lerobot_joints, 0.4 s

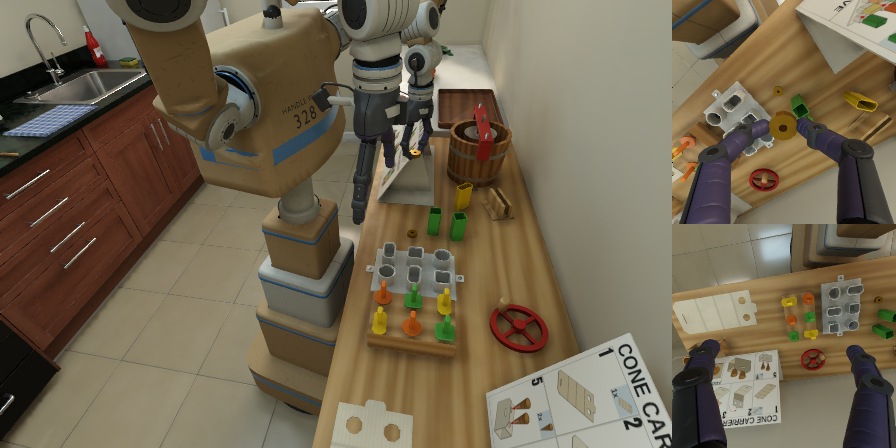R joints 155 31 -131 106 -77 49 60, 342 -301 453, 0 0 -100, 0 100 0, 126, tips 0 -74 146, 0 74 147. L joints 116 14 -106 118 -70 17 79, 314 124 274, 1 -1 -100, 42 91 0, 24, tips 0 20 146, 0 -21 146. Torso joints 582. Base. Camera 480 -727 760, -34 68 -65, 92 39 -6
{"right_j1.pos": 155.0, "right_j2.pos": 31.4, "right_j3.pos": -131.2, "right_j4.pos": 105.9, "right_j5.pos": -77.3, "right_j6.pos": 49.5, "right_j7.pos": 59.8, "right_grip.pos": 100, "right_thumb_x.pos": 0.0, "right_thumb_y.pos": -74.4, "right_thumb_z.pos": 146.1, "right_index_x.pos": 0.0, "right_index_y.pos": 73.7, "right_index_z.pos": 146.7, "left_j1.pos": 116.2, "left_j2.pos": 14.1, "left_j3.pos": -105.9, "left_j4.pos": 118.2, "left_j5.pos": -69.6, "left_j6.pos": 17.0, "left_j7.pos": 78.7, "left_grip.pos": 19, "left_thumb_x.pos": 0.0, "left_thumb_y.pos": 19.7, "left_thumb_z.pos": 145.7, "left_index_x.pos": 0.0, "left_index_y.pos": -20.7, "left_index_z.pos": 146.0, "t1.pos": 582.1, "forward.pos": 0.0, "left.pos": 0.0, "turn_left.pos": 0.0}

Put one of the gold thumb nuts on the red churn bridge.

{"right_j1.pos": 155.1, "right_j2.pos": 31.4, "right_j3.pos": -131.2, "right_j4.pos": 105.8, "right_j5.pos": -77.4, "right_j6.pos": 49.5, "right_j7.pos": 59.8, "right_grip.pos": 100, "right_thumb_x.pos": 0.0, "right_thumb_y.pos": -74.4, "right_thumb_z.pos": 146.1, "right_index_x.pos": 0.0, "right_index_y.pos": 73.6, "right_index_z.pos": 146.8, "left_j1.pos": 120.5, "left_j2.pos": 26.7, "left_j3.pos": -113.3, "left_j4.pos": 113.4, "left_j5.pos": -70.8, "left_j6.pos": 20.4, "left_j7.pos": 97.1, "left_grip.pos": 7, "left_thumb_x.pos": 0.0, "left_thumb_y.pos": 5.1, "left_thumb_z.pos": 140.5, "left_index_x.pos": 0.0, "left_index_y.pos": 1.2, "left_index_z.pos": 137.9, "t1.pos": 581.8, "forward.pos": 0.0, "left.pos": 0.0, "turn_left.pos": 0.0}
